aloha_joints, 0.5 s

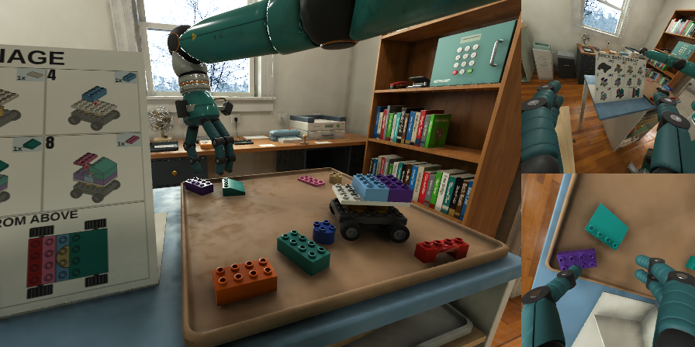R joints 89 45 -73 38 -86 100 8, 583 -328 952, -20 0 -98, -98 -6 20, 77, tips 0 -47 145, 12 46 147, -12 47 147. L joints 19 63 43 88 -59 88 -121, 421 456 1199, 58 -79 -19, -76 -61 22, 126, tips 0 75 145, 12 -74 147, -12 -74 147. Torso joints 480. Base. Head -45 17. Camera 174 -66 1081, 67 -68 -29, -71 -70 0
[0.324, 1.095, 0.746, 1.541, -1.025, 1.538, -2.117, 1.00, 0.000, 0.075, 0.145, 0.012, -0.074, 0.147, -0.012, -0.074, 0.147, 1.560, 0.793, -1.267, 0.672, -1.507, 1.738, 0.144, 0.61, 0.000, -0.047, 0.145, 0.012, 0.046, 0.147, -0.012, 0.047, 0.147, 0.480, 0.000, 0.000, 0.000, -0.791, 0.297]

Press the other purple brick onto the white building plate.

[0.323, 1.094, 0.746, 1.542, -1.026, 1.537, -2.117, 1.00, 0.000, 0.075, 0.145, 0.012, -0.074, 0.147, -0.012, -0.074, 0.147, 1.533, 0.780, -1.271, 0.655, -1.512, 1.708, 0.132, 0.61, 0.000, -0.048, 0.145, 0.012, 0.047, 0.147, -0.012, 0.047, 0.147, 0.480, 0.000, 0.000, 0.000, -0.790, 0.297]
